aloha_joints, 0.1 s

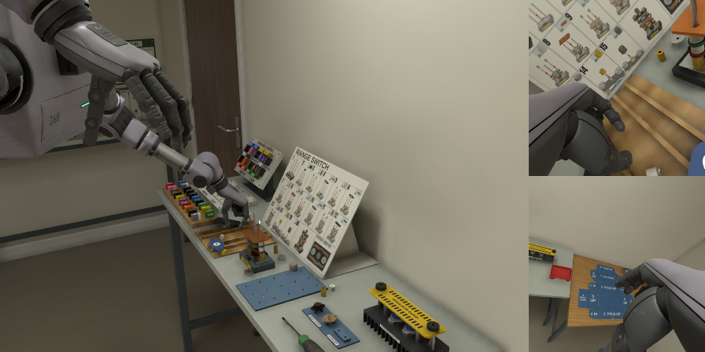R joints 33 99 135 -87 81 -135, 325 -310 599, 0 0 -100, 100 0 0, 96, tips 15 -12 123, 26 105 124, 5 106 125, -16 106 122, -40 102 103. L joints -30 48 80 38 -25 18, 257 621 47, -14 2 -99, -95 -29 13, 14, tips 15 -26 124, 22 -67 125, 5 -44 74, -11 -40 66, -27 -38 59. Torso joints 768. Base. Camera 554 -887 752, -12 94 -33, 99 11 -4
[-0.527, 0.837, 1.395, 0.666, -0.436, 0.317, 0.15, 0.015, -0.026, 0.124, 0.022, -0.067, 0.125, 0.005, -0.044, 0.074, -0.011, -0.040, 0.066, -0.027, -0.038, 0.059, 0.571, 1.725, 2.350, -1.514, 1.410, -2.361, 1.00, 0.015, -0.012, 0.123, 0.026, 0.105, 0.124, 0.005, 0.106, 0.125, -0.016, 0.106, 0.122, -0.040, 0.102, 0.103, 0.768, 0.000, 0.000, 0.000]

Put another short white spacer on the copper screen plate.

[-0.589, 0.754, 1.439, 0.122, -0.430, 0.681, 0.15, 0.015, -0.025, 0.124, 0.023, -0.067, 0.125, 0.005, -0.044, 0.074, -0.012, -0.040, 0.066, -0.027, -0.038, 0.058, 0.570, 1.725, 2.351, -1.514, 1.409, -2.361, 1.00, 0.015, -0.012, 0.123, 0.026, 0.105, 0.124, 0.005, 0.106, 0.125, -0.016, 0.106, 0.122, -0.040, 0.102, 0.103, 0.768, 0.000, 0.000, 0.000]
